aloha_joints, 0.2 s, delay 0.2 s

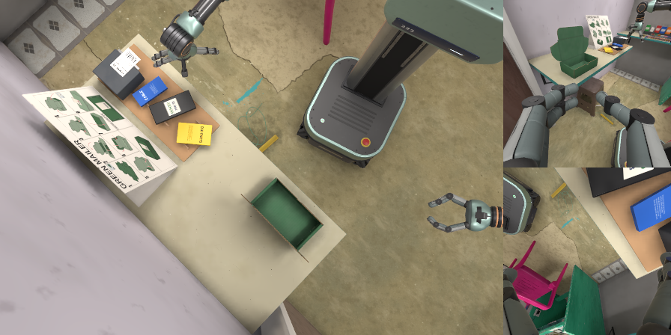R joints 2 61 75 53 -91 40, 372 -644 964, -14 -12 -98, 60 -80 1, 126, tips 0 -101 126, 12 101 130, -12 102 129. L joints -5 46 96 114 -65 9, 478 260 1060, 35 -87 -34, -93 -37 0, 25, tips 0 22 145, 12 -21 147, -12 -21 147. Torso joints 841. Base. Camera 753 -207 2337, -11 -5 -99, -46 89 0
[-0.091, 0.805, 1.683, 1.988, -1.132, 0.159, 0.20, 0.000, 0.022, 0.145, 0.012, -0.021, 0.147, -0.012, -0.021, 0.147, 0.035, 1.072, 1.309, 0.933, -1.589, 0.701, 1.00, 0.000, -0.101, 0.126, 0.012, 0.101, 0.130, -0.012, 0.102, 0.129, 0.841, 0.000, 0.000, 0.000]

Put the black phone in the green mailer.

[-0.091, 0.806, 1.679, 1.993, -1.133, 0.154, 0.20, 0.000, 0.022, 0.145, 0.012, -0.021, 0.147, -0.012, -0.020, 0.146, 0.030, 1.075, 1.317, 0.937, -1.589, 0.707, 1.00, 0.000, -0.102, 0.125, 0.012, 0.102, 0.128, -0.012, 0.102, 0.128, 0.841, 0.004, -0.070, 0.188]
